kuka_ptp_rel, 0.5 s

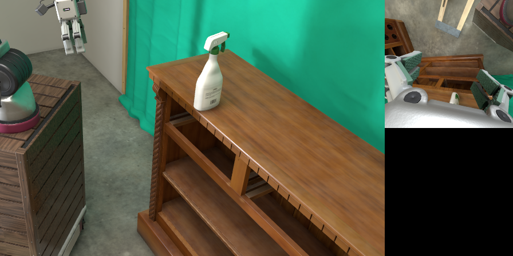R joints -2 -27 121 -10 71 -16, 550 -179 1233, 26 -16 -95, -31 92 -23, 112. Camera 1037 -1350 1860, -9 81 -57, 98 18 10

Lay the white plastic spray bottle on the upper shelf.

PTP_REL {A1 5.21, A2 4.20, A3 -2.97, A4 12.15, A5 -7.47, A6 11.53}
